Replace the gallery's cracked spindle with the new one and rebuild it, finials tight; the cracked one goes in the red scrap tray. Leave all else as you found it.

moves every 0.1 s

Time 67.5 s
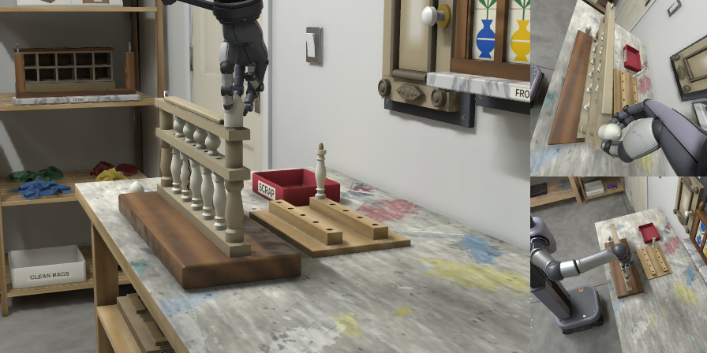C511 R493530521492595470526531591022t513521604i521555605m505555605r492535548e424484484

R494499499500420501500
R494499499500420501500
R495499498500420501500
R495499497500420501500
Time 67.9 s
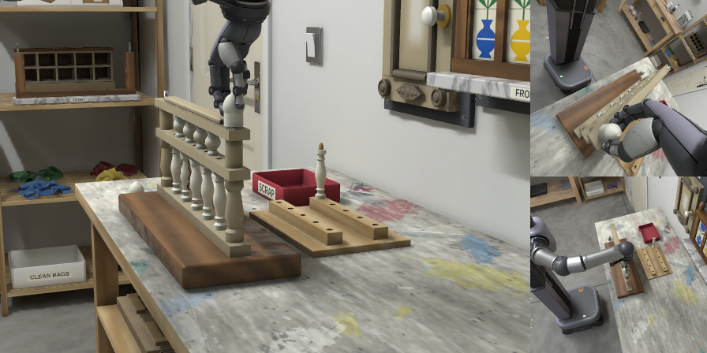C511 R492530521515595472456531584022t513521604i521555605m505555605r492536547e430484491

R496499496500420501500
R497499496499424501500e508501515
R498499497499444501500
R498499498499467501500
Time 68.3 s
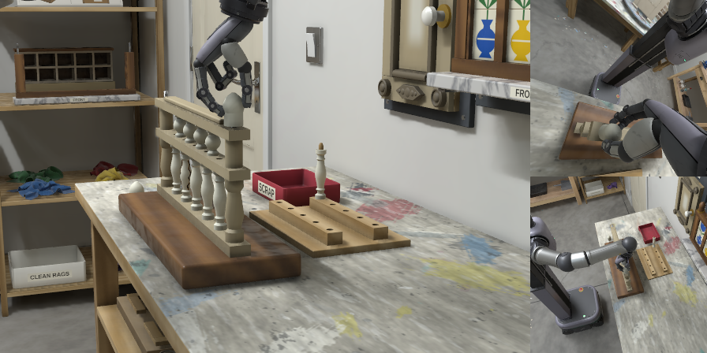C511 R492530520531595493408531523022t512521604i521555605m505555605r492536547e432484496

hold
hold
R499499500
hold
